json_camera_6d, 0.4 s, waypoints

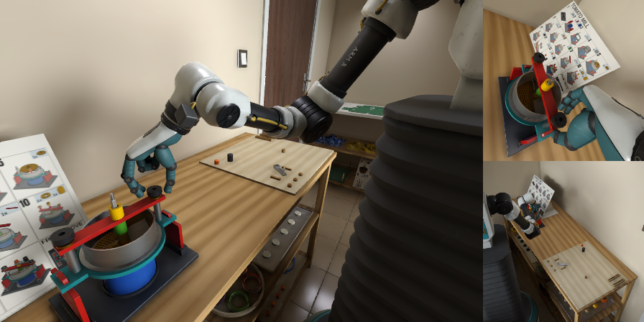R -179 55 471, -1 90 43, -99 5 -14, 37, tips 15 21 124, 24 73 125, 6 73 125, -10 40 64, -22 39 58. Base. Camera 425, 2 -91 -41
{"arm": {"position": [-0.179, 0.055, 0.471], "rotation": [0.145, 0.425, -0.893, -0.989, 0.051, -0.136], "gripper": 0.037, "thumb": [0.015, 0.021, 0.124], "index": [0.024, 0.073, 0.125], "middle": [0.006, 0.073, 0.125], "ring": [-0.010, 0.040, 0.064], "little": [-0.022, 0.039, 0.058]}, "base": [0.000, 0.000, 0.000]}

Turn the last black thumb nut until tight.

{"arm": {"position": [-0.179, 0.055, 0.470], "rotation": [0.795, 0.268, -0.544, -0.606, 0.326, -0.725], "gripper": 0.037, "thumb": [0.015, 0.021, 0.124], "index": [0.024, 0.073, 0.125], "middle": [0.006, 0.074, 0.126], "ring": [-0.010, 0.040, 0.066], "little": [-0.022, 0.039, 0.060]}, "base": [0.000, 0.000, 0.000]}
